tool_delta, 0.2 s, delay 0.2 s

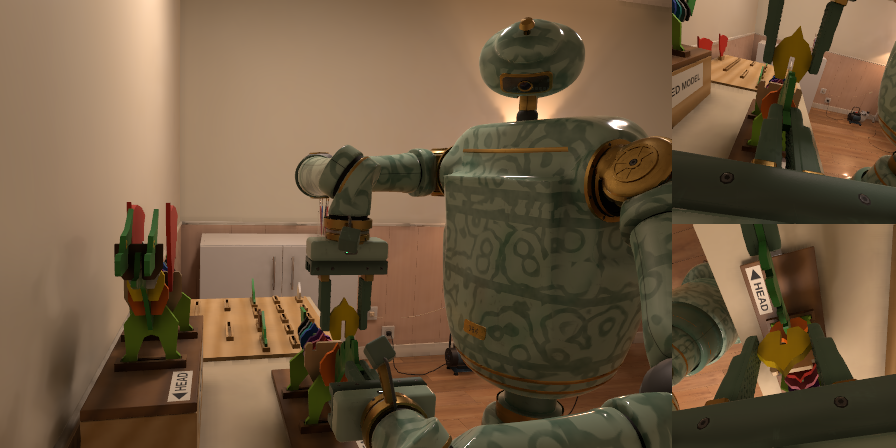R 20 227 699, 0 100 -1, -97 0 -23, 45. L 38 268 617, -24 -1 97, 97 0 24, 6. Base. Camera 428, 0 12 99, 100 -4 0

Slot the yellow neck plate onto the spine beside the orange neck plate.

R502502508501499500490 L500500500500500500494 B500500500
